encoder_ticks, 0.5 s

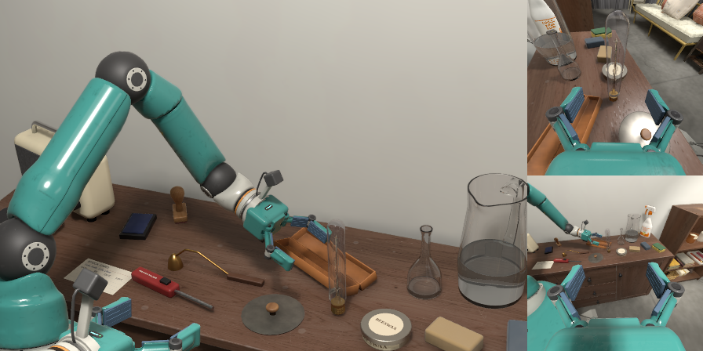R joints 10 -11 137 73 57 53, 383 -101 1161, 44 87 -23, 90 -44 3, 96. L joints 50 31 111 82 57 25, 508 394 915, 79 -50 -34, -53 -85 1, 96. Torso joints 524. Camera 653 -871 1808, -15 86 -50, 99 14 -6
2166,1925,3603,2883,2699,2646,96,2615,2405,3310,2986,2701,2333,96,524

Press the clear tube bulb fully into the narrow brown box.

2166,1926,3602,2883,2700,2646,96,2611,2411,3307,2994,2698,2324,96,524
